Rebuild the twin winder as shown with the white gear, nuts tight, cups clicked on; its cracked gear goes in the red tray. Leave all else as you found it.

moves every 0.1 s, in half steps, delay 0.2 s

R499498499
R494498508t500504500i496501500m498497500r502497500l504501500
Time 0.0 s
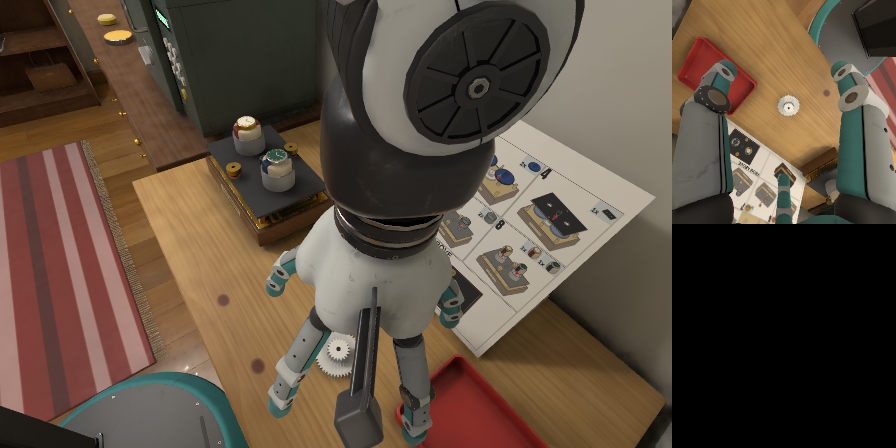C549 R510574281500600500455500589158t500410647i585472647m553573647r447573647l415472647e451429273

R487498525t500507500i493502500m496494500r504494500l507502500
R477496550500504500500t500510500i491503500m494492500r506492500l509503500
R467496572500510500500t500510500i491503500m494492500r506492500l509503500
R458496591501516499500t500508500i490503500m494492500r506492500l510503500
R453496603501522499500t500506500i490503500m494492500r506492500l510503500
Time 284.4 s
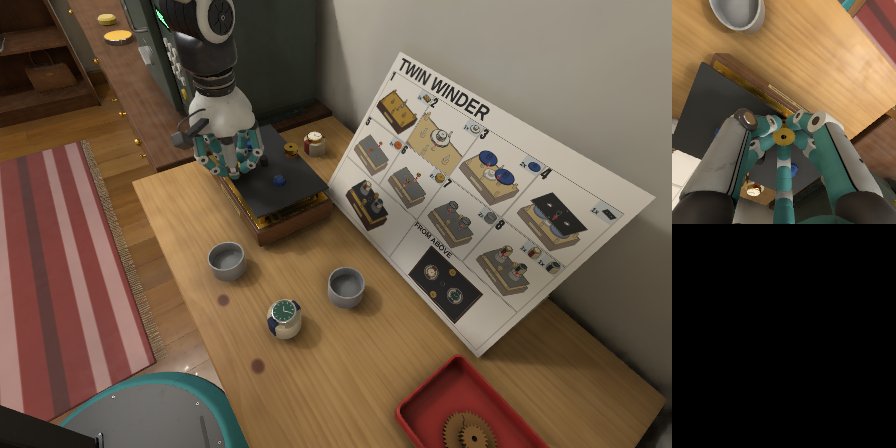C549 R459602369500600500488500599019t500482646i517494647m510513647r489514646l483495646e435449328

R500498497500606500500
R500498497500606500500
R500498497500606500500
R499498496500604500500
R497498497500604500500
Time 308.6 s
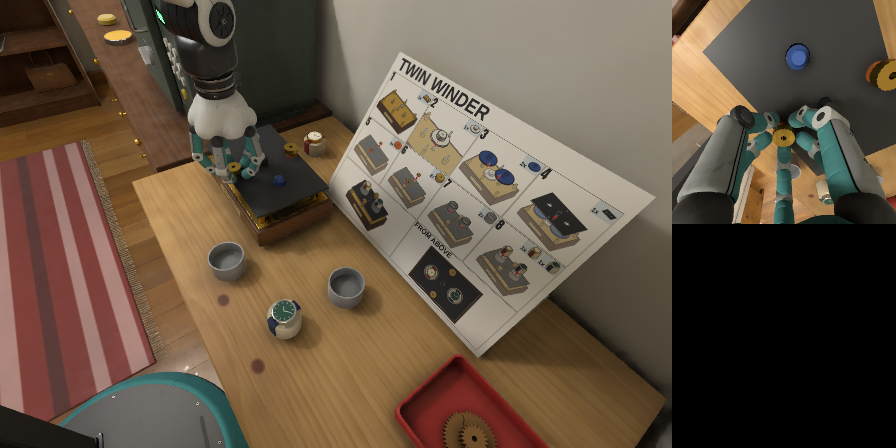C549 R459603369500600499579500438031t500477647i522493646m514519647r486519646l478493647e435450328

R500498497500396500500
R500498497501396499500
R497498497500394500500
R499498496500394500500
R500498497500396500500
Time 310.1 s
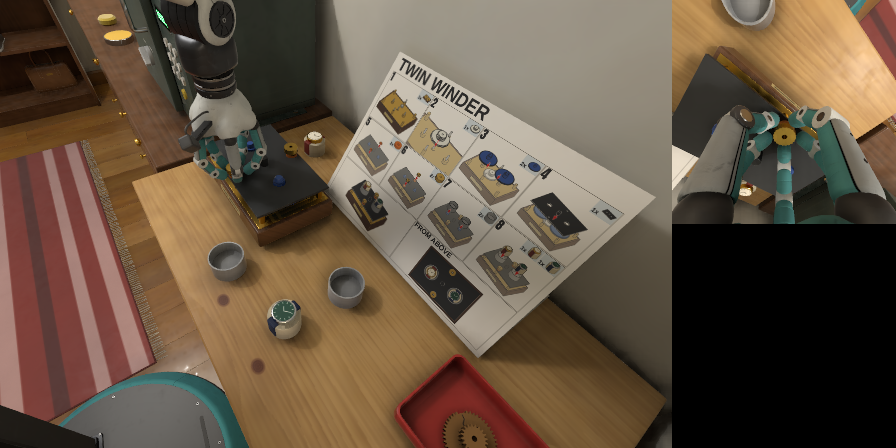C549 R459603369500600500443500582031t500477647i522493646m514519647r486519646l478493647e435450328

R499498499501394499500t500504500i497501500m498497500r501497500l504501500
R497496497500394500500t500505500i496502500m497496500r502496500l505502500
R500496497500416500500t500505500m497496500l505502500
R500498497500454500500t500505500i496502500m497495500r503496500l506502500
R499498499500484500500t500500499i500499500m497495499r503496500l501500499
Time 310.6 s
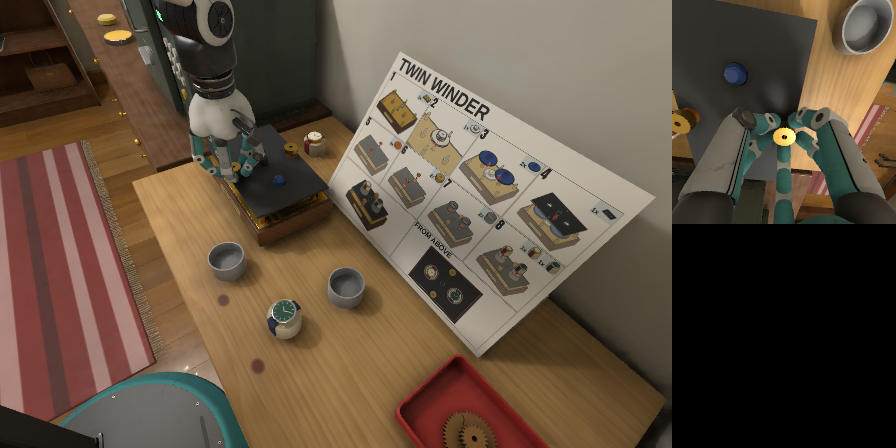C549 R459603369500600500400500495023t500481647i519494647m512516647r488516646l481494647e435449328

Rt500504497i495501497m496495496r504496497l506502496
Rt500510495i487504493m492489492r508490493l514505492
Rt500516492i480506488m488484488r512485488l520507488
R500498497t500516491i479507487m488483487r512485488l520507487
Ri480506488l520506488
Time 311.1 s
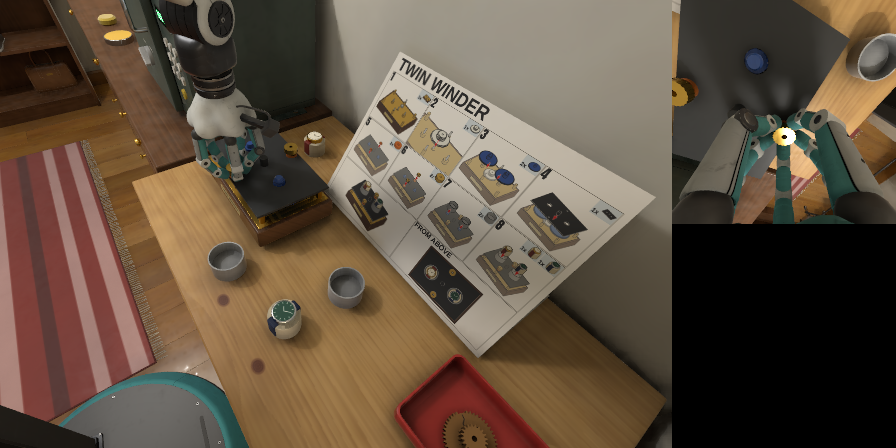C549 R459603369500600500401500488019t500483646i517494646m511514646r489514646l484495646e435450328

Rt500514492l520505488
R499496496500522500500
R499496496500560500500i481507488
R499498499500586500500
R499496499500594500500
R499496499500596500500m487484488r512486489l520503488
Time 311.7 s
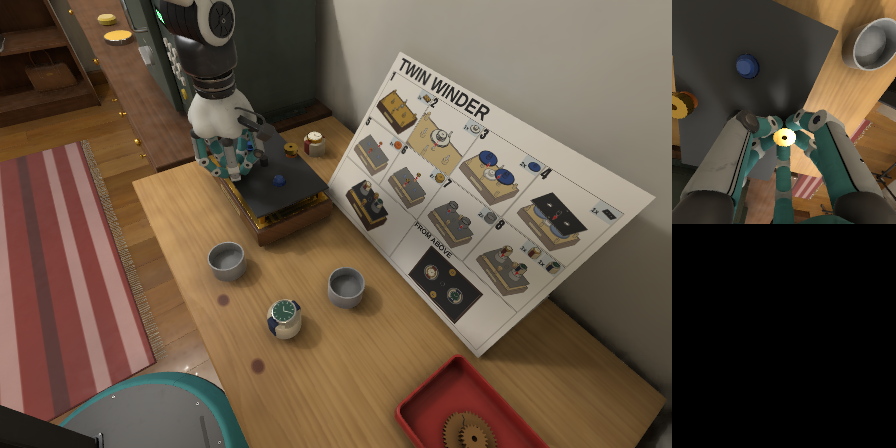C549 R459603369500600500403500525019t500483646i517494646m511514646r489514646l484496646e435450328

R499498499500596500500
R499498499503596500500
R499496499503596500500
R499496499500598500500
R499498499500598500500
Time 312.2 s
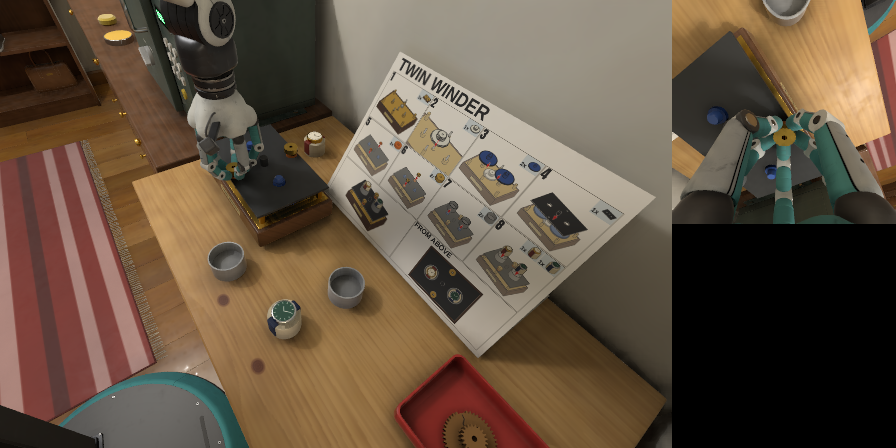C549 R459603369500600500459500591019t500483646i517494646m511514646r489514646l484495646e436450328

R499498499500596500500
R499496499501596501500
R499498499501596501500
R499498499500596500500i481508489r513486489
R499496499500592500500
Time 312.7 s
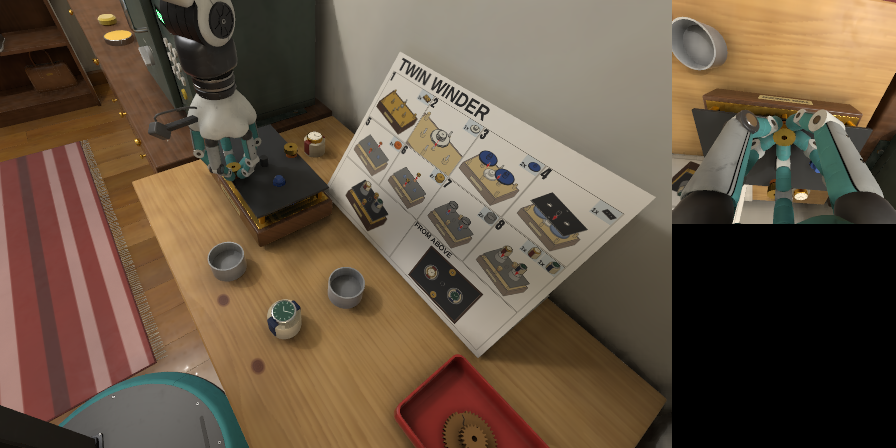C549 R459603369500600500546500589019t500483646i517494646m511514646r489514646l484495646e436450328

R499498499501584499500
R499498499501578499500
R500496500500576500500i481508488l520502489
R500498500500574500500
R500498500500574500500
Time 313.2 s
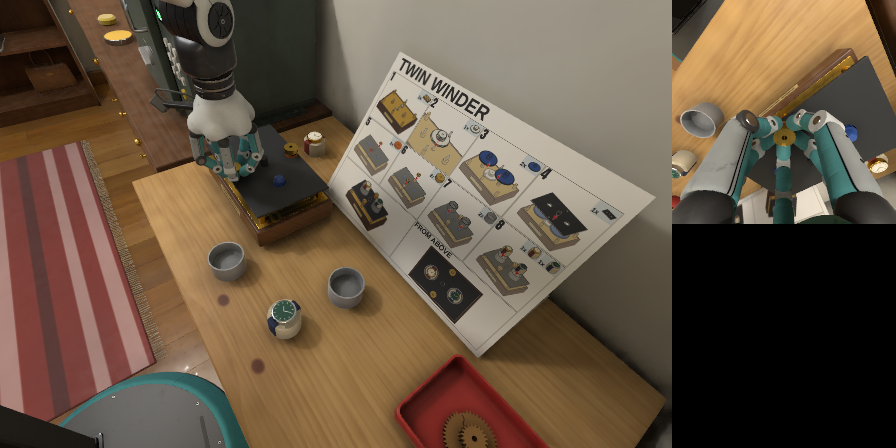C549 R459603369500600500595500531019t500483646i517494646m510514646r489514646l484495646e435450328

R499496499501576499500
R500498497501576499500
R501498499501574499500
R501496499500574500500
R501498499501576501500
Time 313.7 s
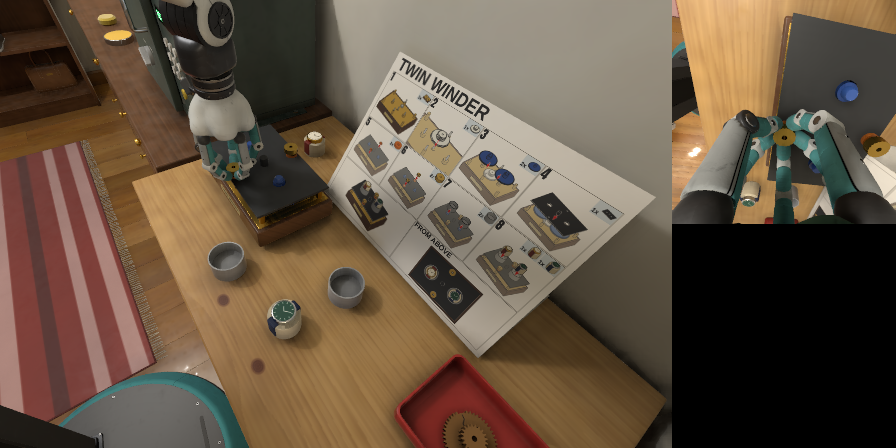C549 R459603369500600500595500469019t500483646i517494646m511514646r489514646l484495646e435450328

R501498499500576500500
R500496497501576499500i481509488m486485488l521499488
R500496500501576499500
R501498499500564500500i482511488m483487488r509483489l522496488
R501496499500544500500
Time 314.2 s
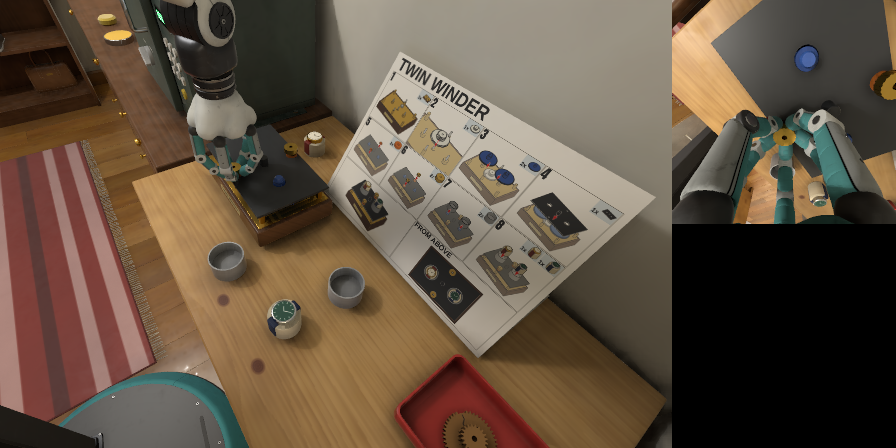C549 R459603369500600500554500416019t500483646i517493646m513512646r492515646l483497646e435450328

R500496497500532500500m480489488r506481489l520501489
R500496497500528500500r506480488l516507490
R500496497500526500500
R500496497500526500500t501514492i484512488r505479488l516507490
R500496494500526500500
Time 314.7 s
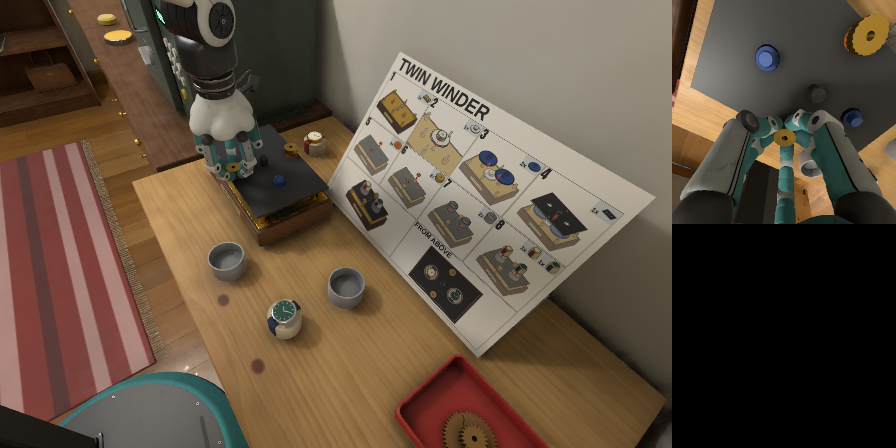C549 R459603370500600500520500402019t500483646i516494646m514512646r493517646l486491646e436450328

R499498496500526500500t501514492i485512489m479490487r504477487l518506489
R497498497500494500500
R497498497500484500500t501513492i488511491m479492488r503476487l520504488
hold
hold
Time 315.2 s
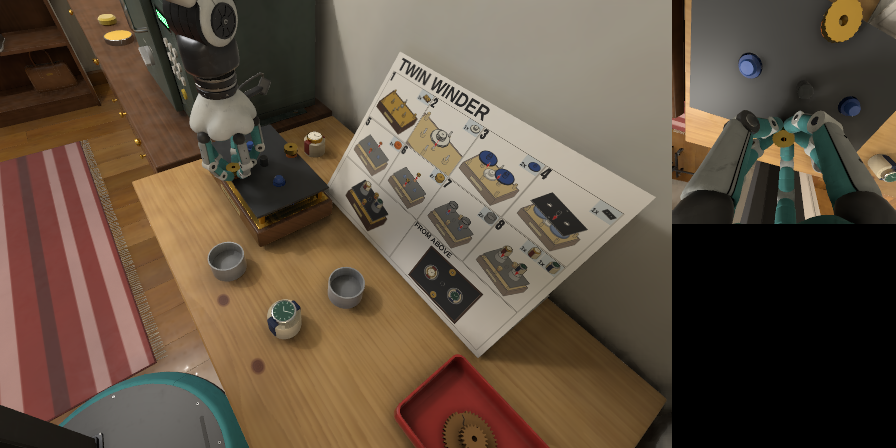C549 R459603370499600500511500401019t500484646i514495644m512512646r491518646l483493646e436450328

Rt501513493m479491488r503475486l521506488
R496498496500504500500
R496498496500522500500t501513493i489509492m479492488r503474486
R496498496500540500500
R496498496500546500500
R495498497500544500500t501512493i490509493m477493488
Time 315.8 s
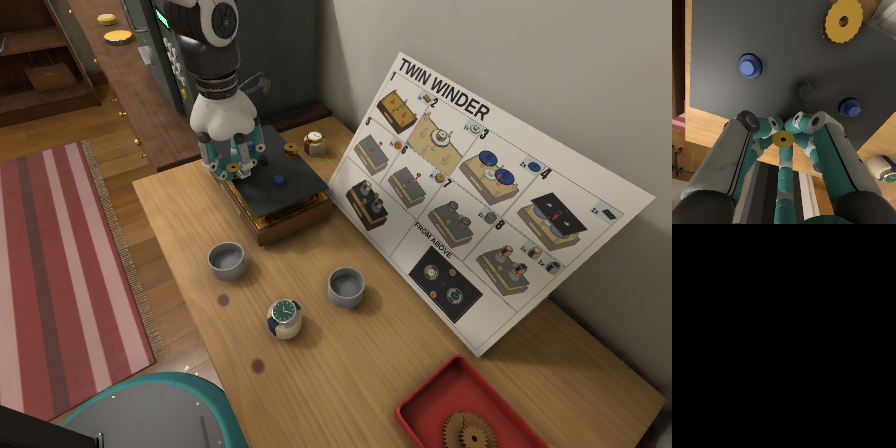C549 R460603370499600500497500400019t500484646i514496644m512512646r491517646l483494647e436450328

R495498497500528500500
hold
hold
R499498499500500500500t501512493i491511493l522504487
hold
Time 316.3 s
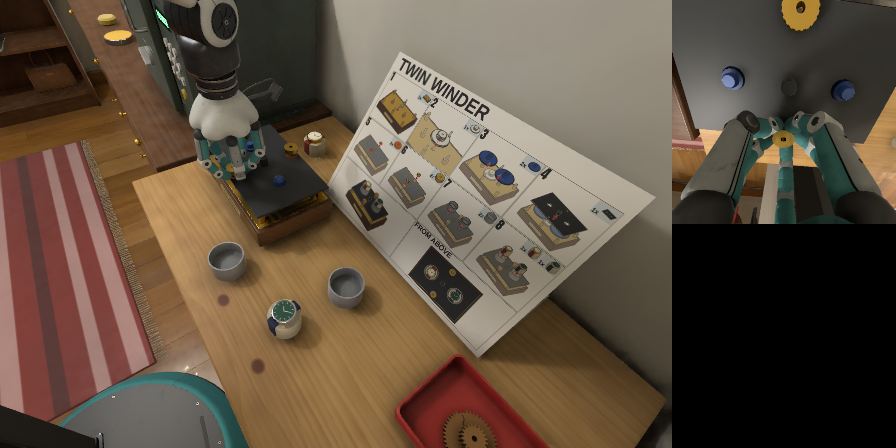C549 R460603370499600500478500403019t500485646i514495644m513511646r491518646l482495647e436450328

hold
hold
R500498497500500500500
hold
hold
Rt501511493i492509494l523505486
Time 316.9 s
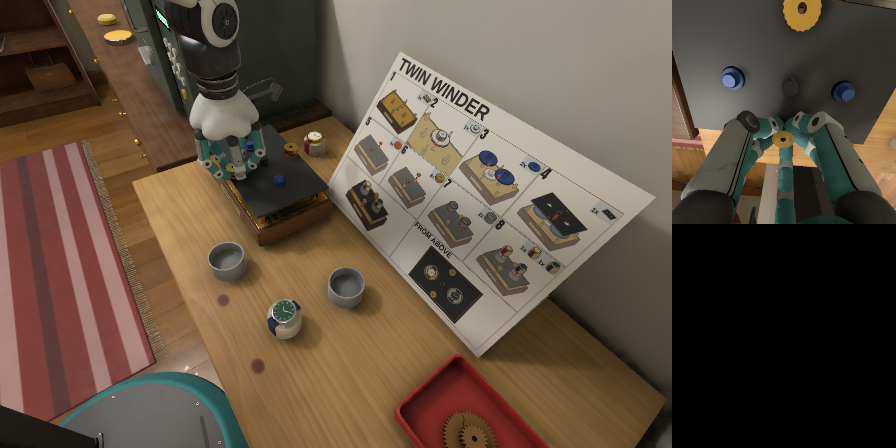C549 R460603370499600500479500402018t500485645i514496644m512511646r491518646l482494647e436450328

Rt501510494i492506495m482491489r506477486l521504488
R496498498501504499500t500505498i497504498m491497496r503490495l510502495
R493498498500506497500t500500501i500501500m500501500r500500501l500500501
Rt500499500i501500500r499500500l499500500
Rm499501500l499499500
R496484496t500499499i500500499m498501499r498499499l499499499
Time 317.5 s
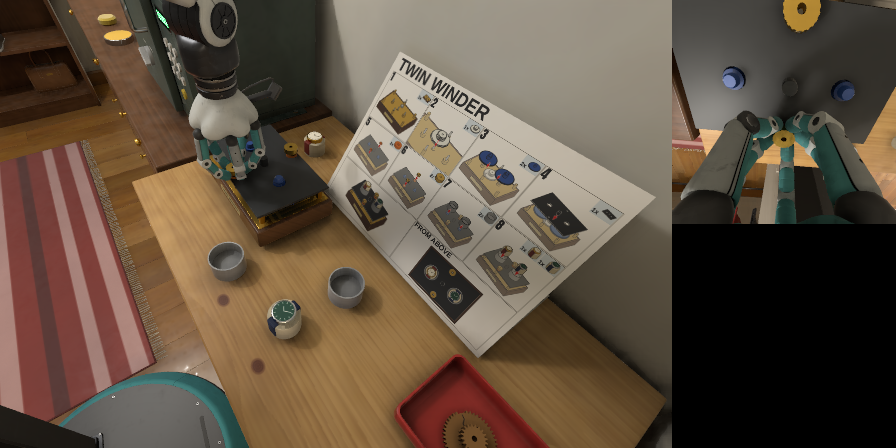C549 R460603370500600500477500403022t500484646i516495645m515512646r491520647l481495648e436450328

R498462494t500500499i499501499m497500499r499498499l500499499
R512452481500488500500t500497500i502500499m499502499r497501500l497499500
R535456461500470500500t500492500i507498500m502506500r495504500l494498500
R562474437500456500500t500489501i512496502m505510501r493507500l491497500
R581492420500444500500t500488501i513495502m506512501r492508500l490496500
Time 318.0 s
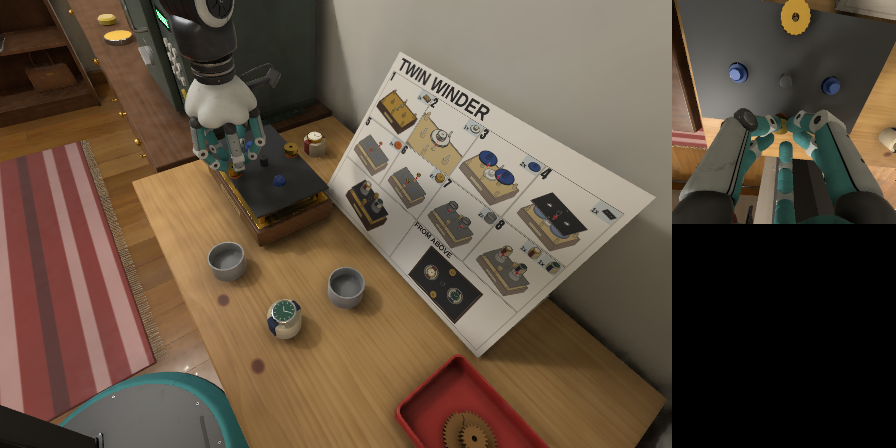C549 R464594365500600500491500400030t500477646i520494644m515516646r487521646l477493647e436444323

R589504410499438499500t500488500i513495501m506512500r492509500l489496500
R590506409499438499500t500488500i513495500m506511500r492509500l489496500
R589508407500438500500t500488500i512496500m507510500r493510500l489496500
R590508409500436500500r495506500
R590510409499436499500m503504500r498503500
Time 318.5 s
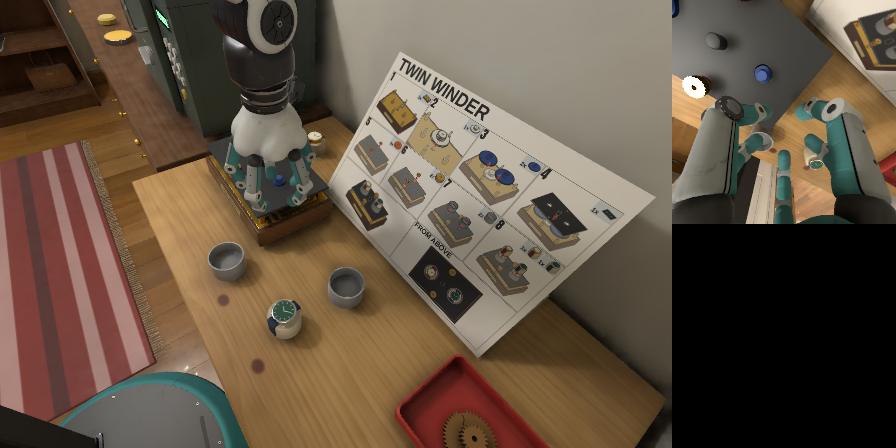C549 R486595344500600501540501409064t500460646i538488646m523531646r476533646l463488646e450443310

R589514410499438499500l498500500
R580532418499440499500
R565554432499444499500
R539560457499456499500
R517550480500470497500
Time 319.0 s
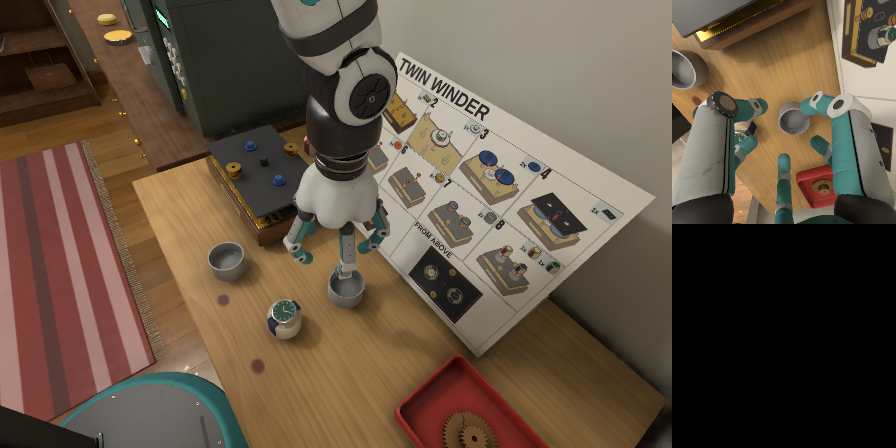C549 R510605321499600500585501448072t500456646i542487646m526535646r474536646l458487647e465451299

R503528495500484497500
hold
R499500499
R499500499500500500500
hold
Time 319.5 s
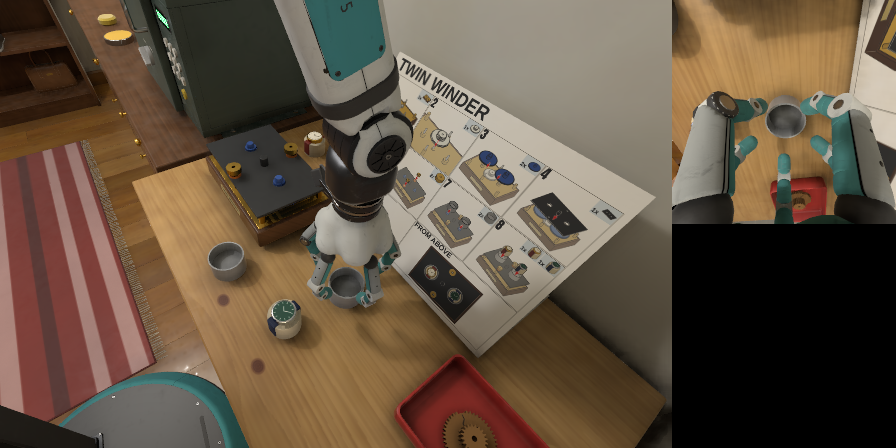C549 R511610319500600500590500457072t500456646i542487646m526535646r474536646l458487647e469457299

R499498499
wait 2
R499508499
R501520499
R501534499
R500540500
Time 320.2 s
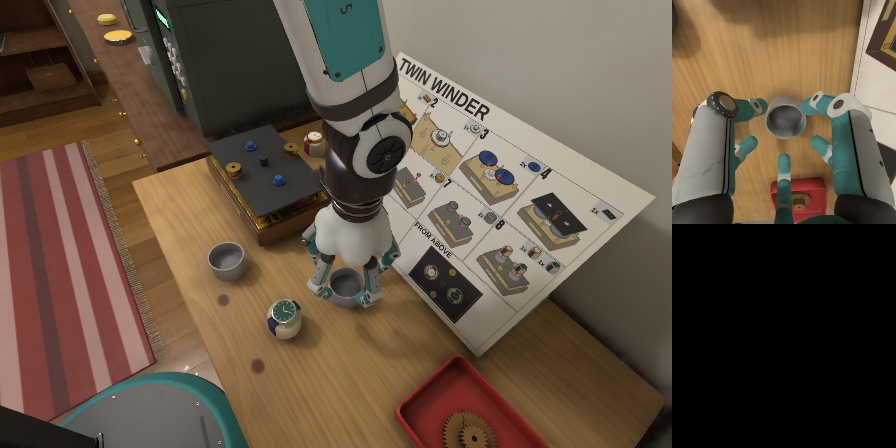C549 R511612320500600500590500457072t500456646i542487646m526535646r474536646l458487647e470459299

R499534499
R499524499
R500510497
hold
R499498499
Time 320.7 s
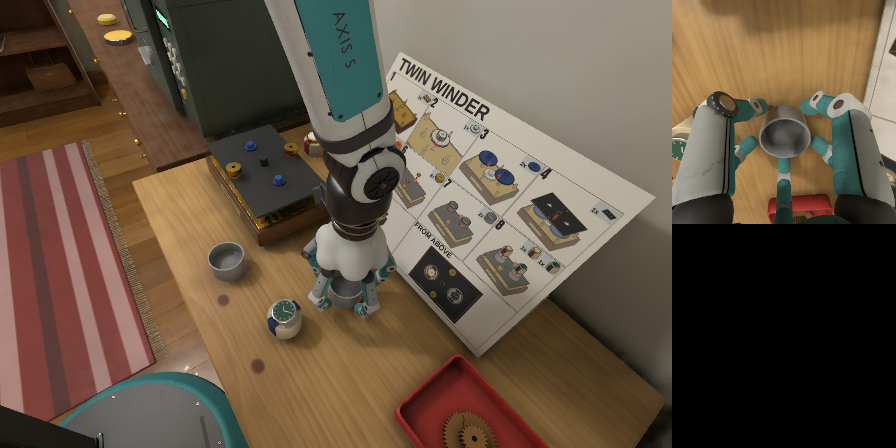C549 R511621320500600500590500457072t500456646i542487646m526535646r474536646l458487647e472466301

Rt500501500i499500500m499499500r501499500l502500500
R499500499t500505500i496501500m497497500r503496500l505501500
hold
Rt500504500i496501500m497497500r502496500l505502500
Rt500504500i496501500m497496500r502496500l505502500
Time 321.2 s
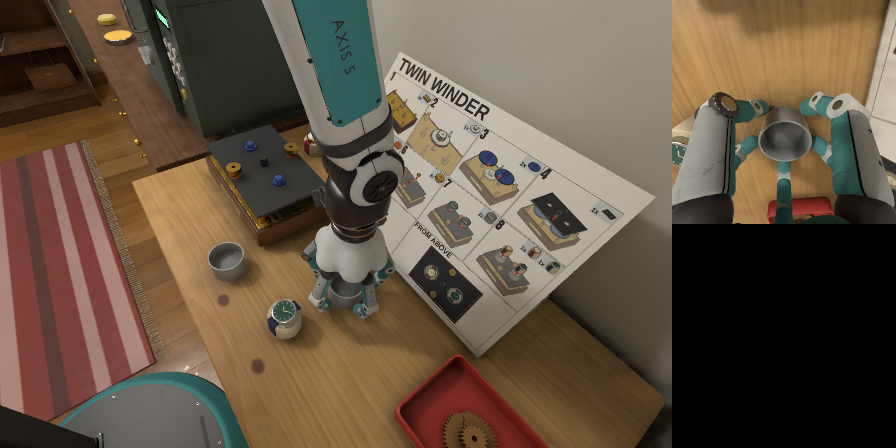C549 R511621320500600500590500457065t500460646i539487646m524533646r476533646l462487647e472466301

Rt500504500r503496500l505502500
Rt500504500i496501500m498496500l505501500
Rt500504500m498496500r503497500l505501500
Rt500499500i496501501m501500500r500501500l500500499
Rt500508497i490504497m493490496r507490496l512504495
Rt500517493i478507490m485480489r514480489l524508489
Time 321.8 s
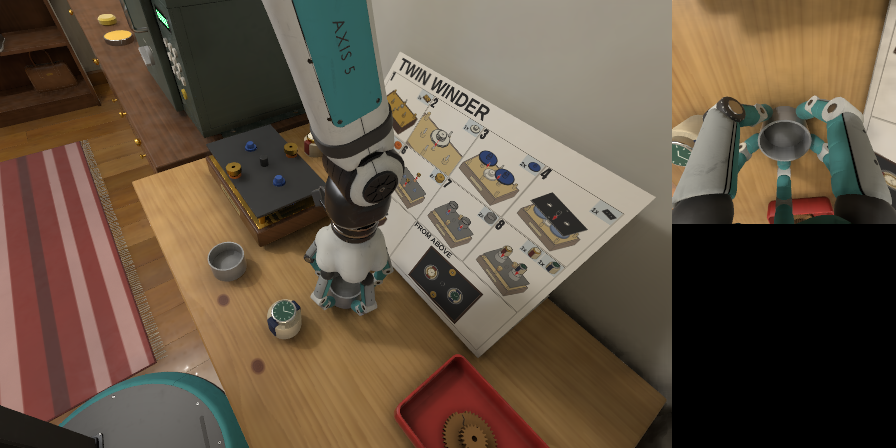C549 R511621320500600500590500457056t500464647i535488647m522530647r479529647l467489647e472466301

Rt500524489i469510483m480473483r519473483l532510483
Rl531510483
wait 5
R499482499501496501500
R497464503501488501500
R486446518500472500500
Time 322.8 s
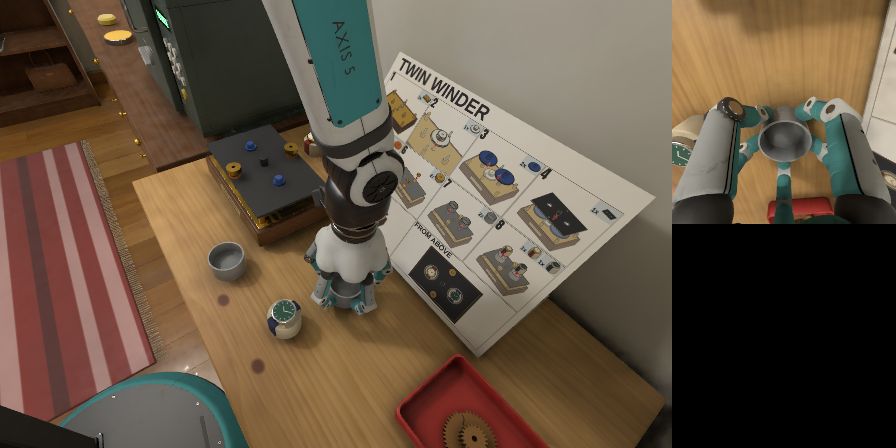C549 R511620320500600500591500458052t500467646i533489646m520528646r480527646l469490646e472465300

R474432534500458500500
R463424549500448500500
R457426557500442500500
R455430564500440500500
R454434568500442500500i470511484
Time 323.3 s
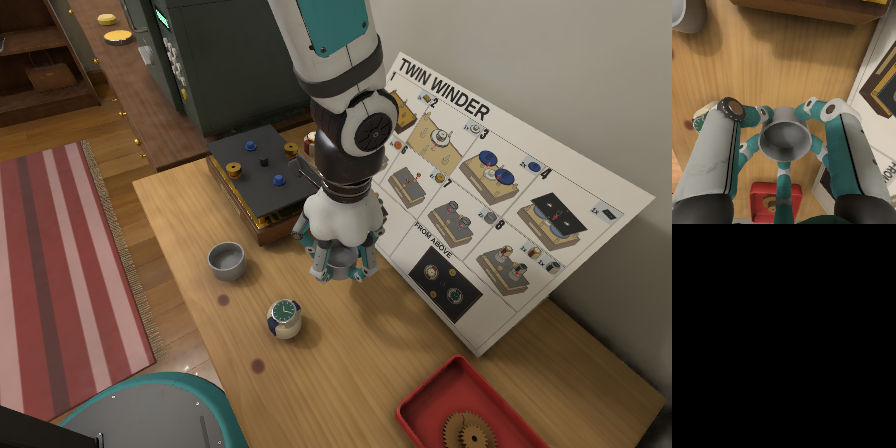C549 R505604328500600500600500490052t500467646i533489646m520528646r480527646l469490646e462451304

R451444571500442500500
R446456575500440503500
R443472580500440503500
R443486583501442501500
R446500578500446500500
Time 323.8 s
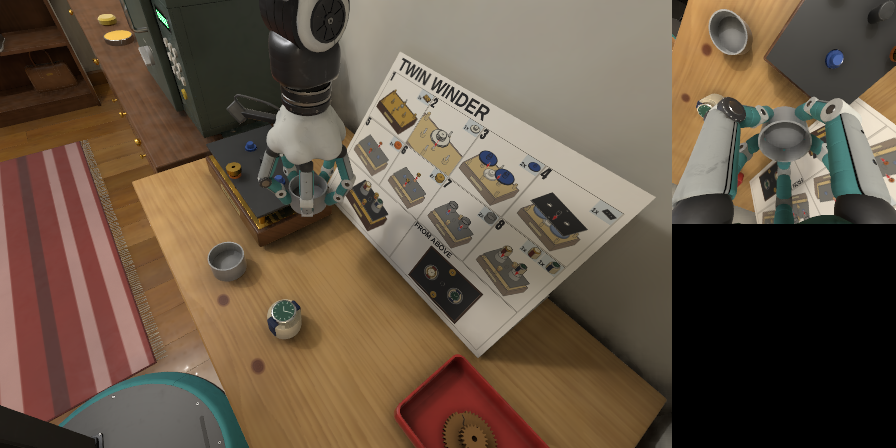C549 R492590348500600500589500545052t500467646i533489646m520528646r480527646l469490646e448443311

R454512565500452500500
R469524541501464501500
R485526519503478500500
R494516502
R499502499
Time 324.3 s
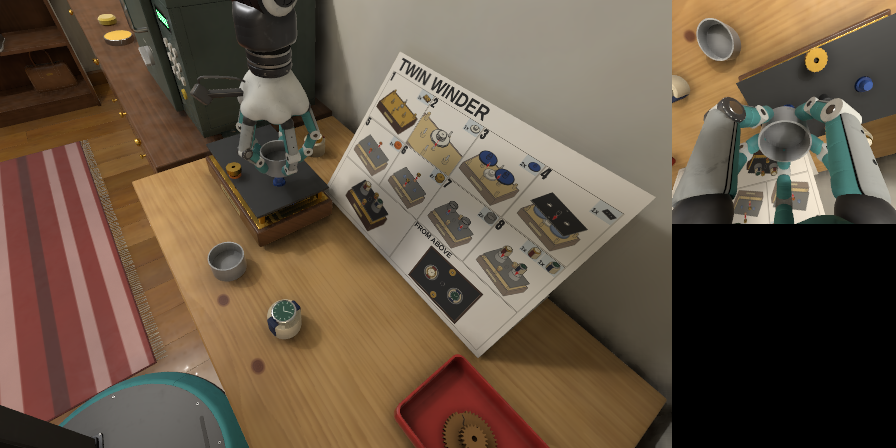C549 R480593365500600499563501578052t500467646i533489646m520528646r480527646l469490646e444447320

hold
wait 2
R500500497
R502504496i470511483m482473484l530510484
R502510496
R500516497
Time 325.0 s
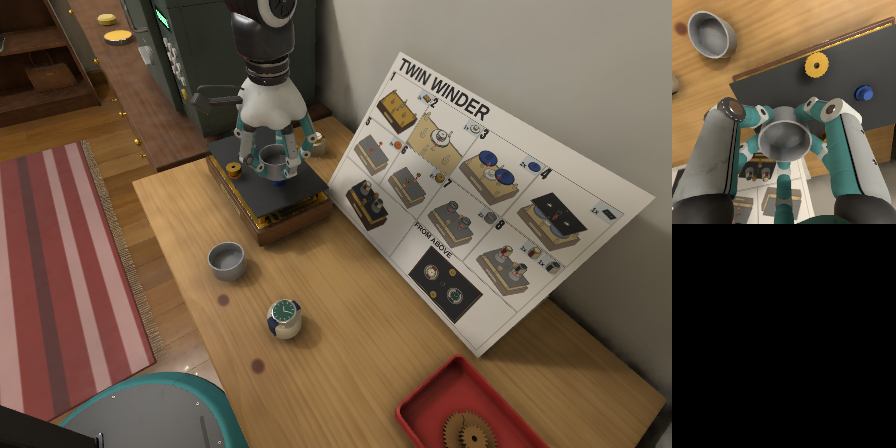C549 R480595366500600500561500579052t500467646i533489646m520528646r480527646l469490646e444448321

R497520497
R497520497
R499518499
R500516497
R500518497
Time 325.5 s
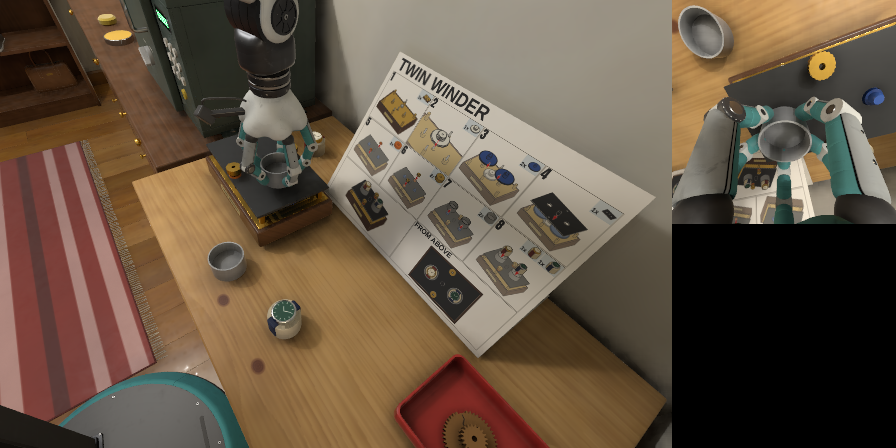C549 R480600365500600500561500579052t500467646i533489646m520528646r480527646l469490646e446451322

R500520497
hold
Ri471510485m481474484l531510483
R500506497
R500502497
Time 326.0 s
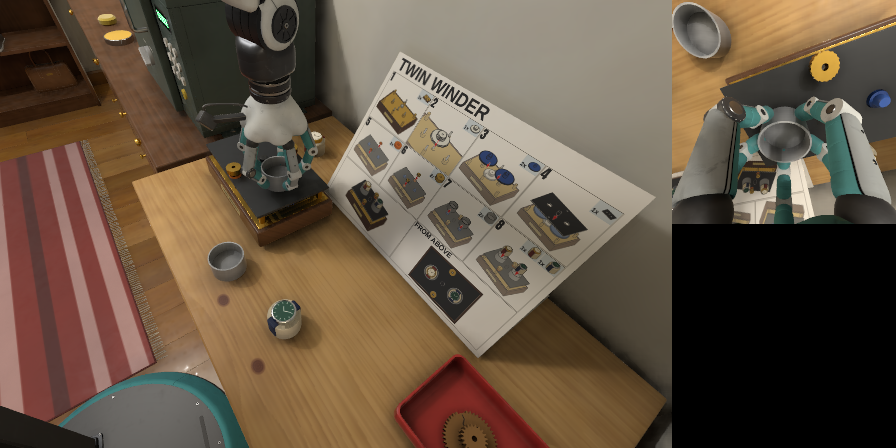C549 R480601365500600500561500579052t500467646i533489646m520528646r480527645l469490646e446452323

R500500497
hold
hold
R500498497
hold
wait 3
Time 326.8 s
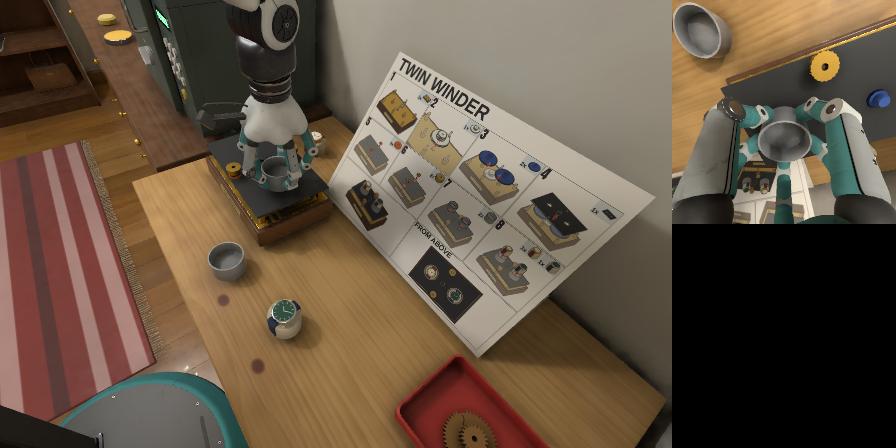C549 R480601366500600500561500579054t500465646i534488646m521529646r479528646l468489646e446452323

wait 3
Rt500516493i479507490m487481490r514482490l522507489
R499500499t500505499i493502498m496494498r504494498l507502498
Rt500499500i500500501m500500501r499500500l500500501
R497502497i500501500m500501500l499500500
Ri500500499r500501500
Rt500500499i500500499m500500499l500500499
Rt500497500i503499500m502502500r499502500l498499500
Rt500492500i507498500m504505500r496506500l492497500
Rm505506500r495507500l491497500
Ri504499500m503503500r497504500l494498500
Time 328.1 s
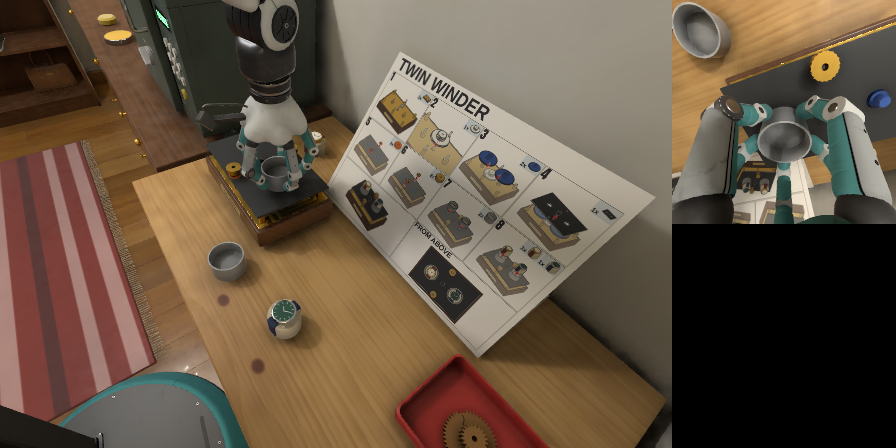C549 R480601365500600500561500579062t500461646i537487646m523532646r477531646l464488646e446452323

Rl498500500
Rt500500501i500500501
R500496497
R500486497
R500474497
R499460499
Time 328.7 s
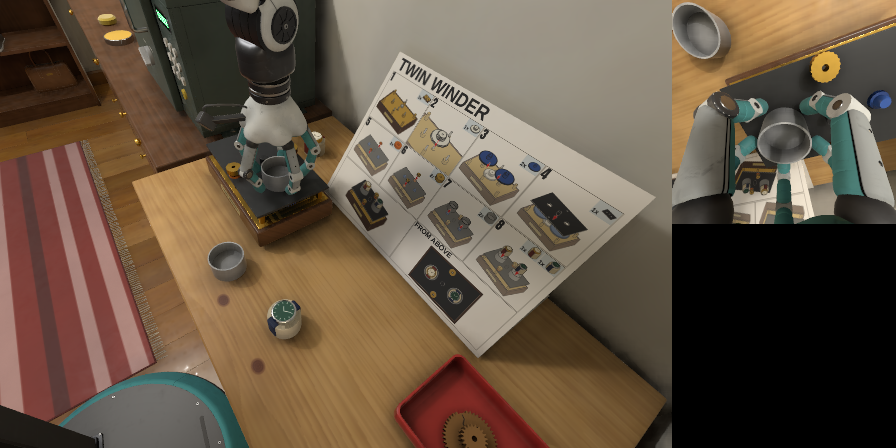C549 R480601365500600500561500579071t500457647i541486647m526535646r474535646l458487646e446451323

R496450493t500499500i501500500r500501501
R486452475
R473460452
R459476427
R451488409
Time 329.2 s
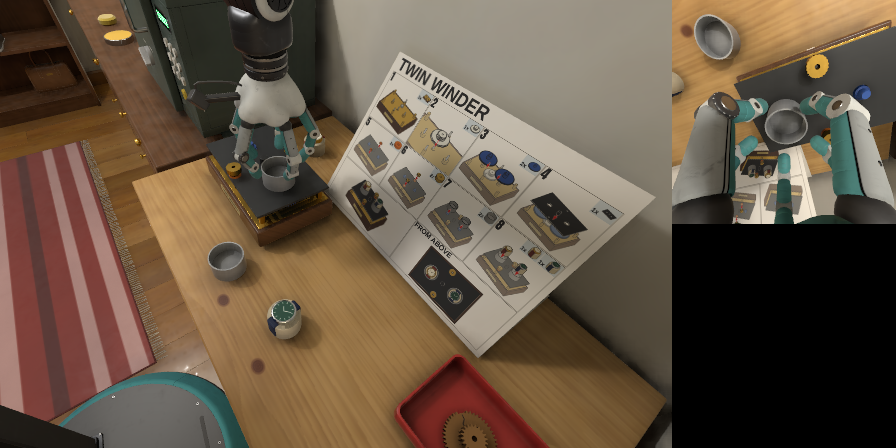C549 R478591362500600500561500579072t500456647i542486647m526535646r474536647l458487646e441442316

R446500403
R447514405
R453542414
R460564431
R476576457499498501500
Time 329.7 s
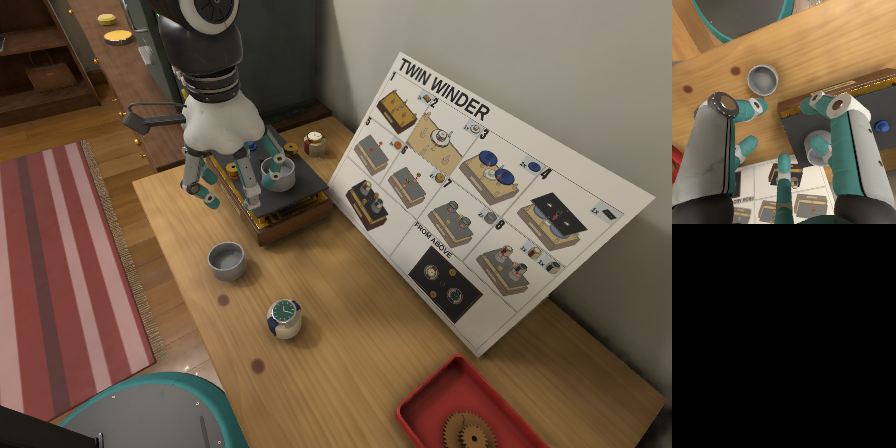C549 R465591339500600501561499579072t500456647i542486647m526535646r474536647l458487646e440435309

R489576478
R496560490500500500500
R499538496
R497516497
hold
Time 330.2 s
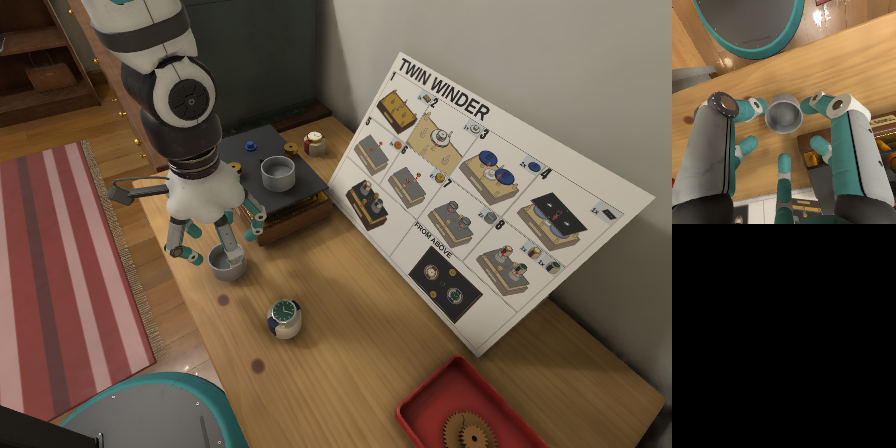C549 R461609331500600500561500579072t500456647i542486647m526535646r474536647l458487646e448447317

hold
hold
hold
R500510497
R500522497
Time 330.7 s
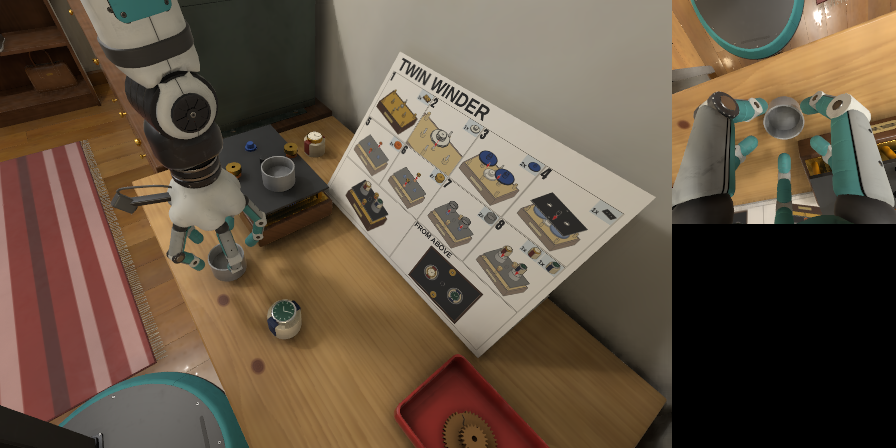C549 R461611331500600500561500579072t500456647i542486647m526535646r474536647l458487646e448448317

R500534497
R500538497
R499534499
R499524499
hold
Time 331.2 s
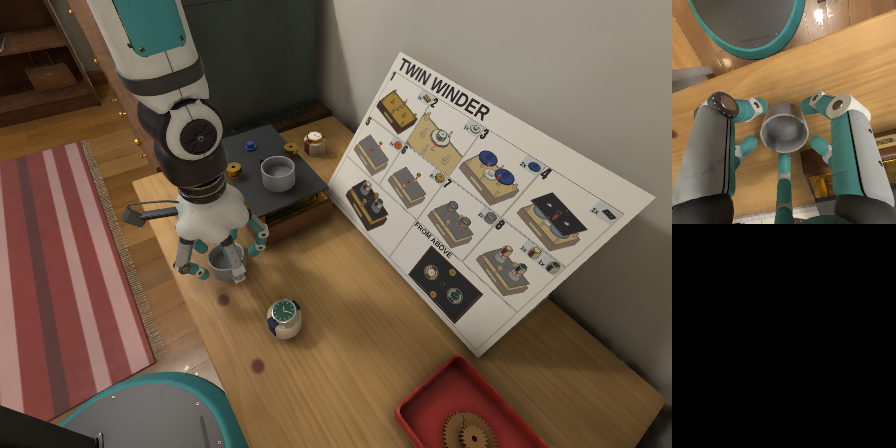C549 R461619331500600500561500579072t500456647i542486647m526535646r474536647l458487646e452455321

R500502497
hold
Rt500504500i496501500m498498501r502496500l503501501
R499500499t500505500i495502500m497497501r503495500l504501501
Rt500505500i495502500m497496500r503495500l505501500
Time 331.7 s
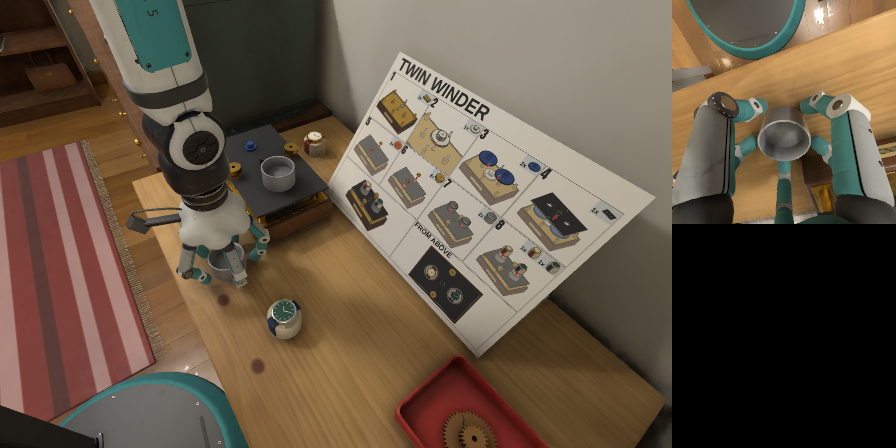C549 R461621331500600500561500579069t500458647i540487647m525534647r475534647l460487647e452457321

Rt500505500i495502500m497495500r504495500l506502500
Rt500505500i495502500m497495500r504495500l506502500
Rt500505500i495502500m497496500r504495500l505502500
Rt500501500i495502500m497495500r501499500l503501500
Rt500505498i493502497m496494497r505493497l508502497
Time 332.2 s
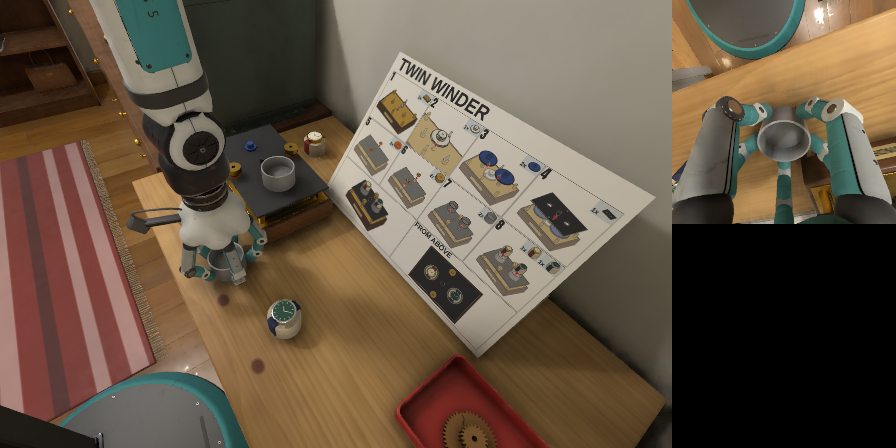C549 R461621331500600500561500579055t500464647i534489647m521529647r479529648l466489647e452457321

Rt500514494i481506491m488484491r512482490l520506491
Rt500523489i471509484m482475484r519473483l531510483
Rt500524489i468510483m481474483r520472482l533511482
Ri469510483
hold
hold
Rr519472482
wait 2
R500482497
R500462497
R499436499
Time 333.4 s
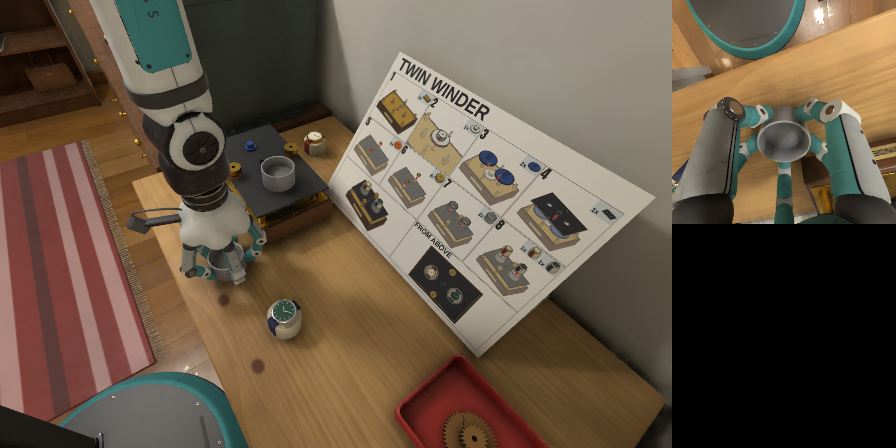C549 R461619331500600500561500579052t500466646i532490646m520527646r481528646l467490646e452456321

R497418500
R499404511
R501404528
R502422557
R502444581
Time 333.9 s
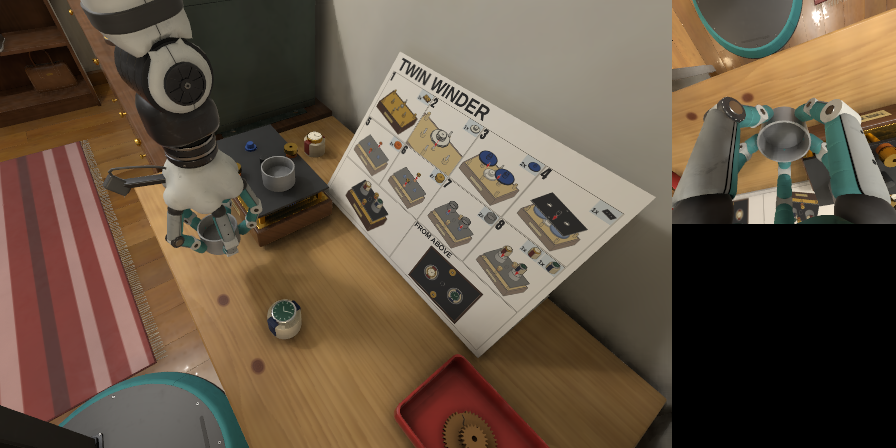C549 R461598334500600500561500579052t500466646i532490646m520527646r481528646l467490646e441438312

R504468598
R505484602
R504492604m480475483r518471482
R503494602
R503494602
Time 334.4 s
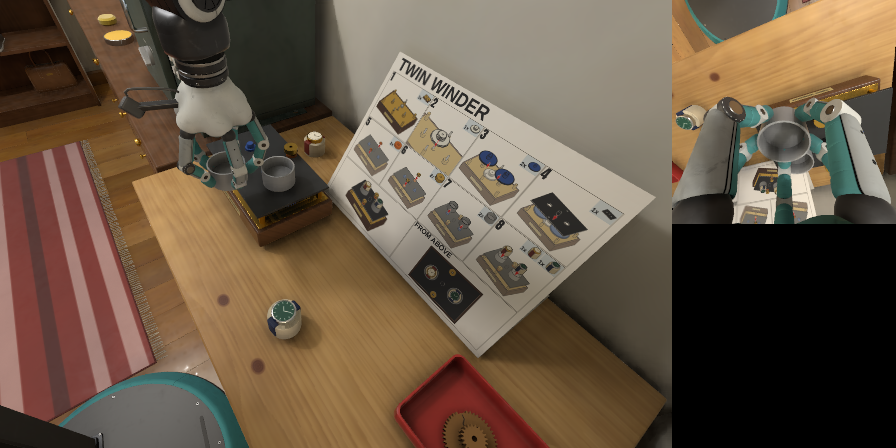C549 R462590363500600500561500579052t500466646i532490646m520527646r480527646l467489646e434439318

R503496602
R503502596
R502512584
R503520554
R500522524
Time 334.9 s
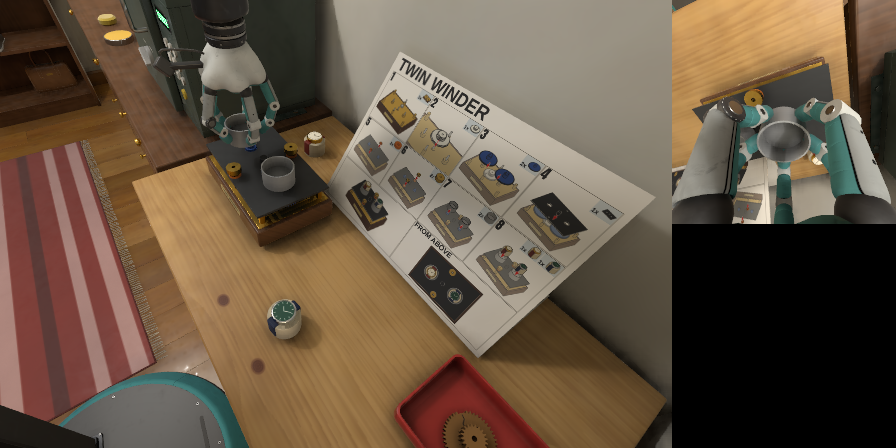C549 R463592388500600499561501579052t500466646i532490646m519527646r480527646l467489646e433449329

R500514506
R499504499
hold
hold
hold
R499500499i469508484m482474484
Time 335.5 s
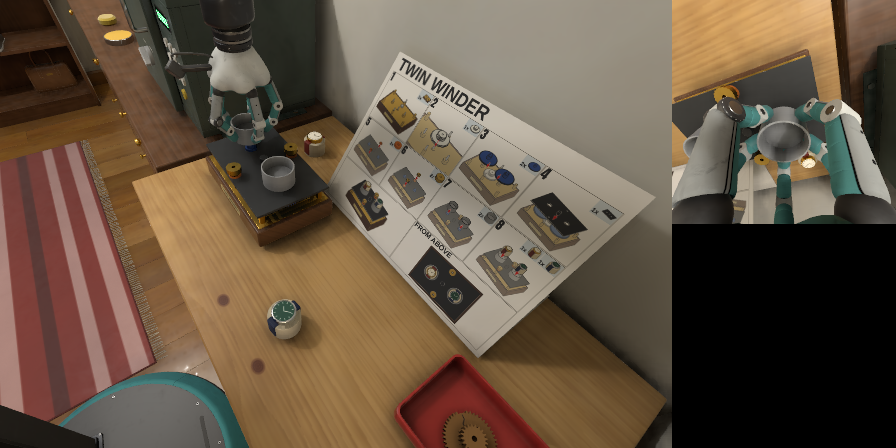C549 R463595390500600500561500579052t500466646i532490646m519527646r480527646l467489646e433453332

R499502499
R499508499
R500516497
R499520496
R499520496
R499516499
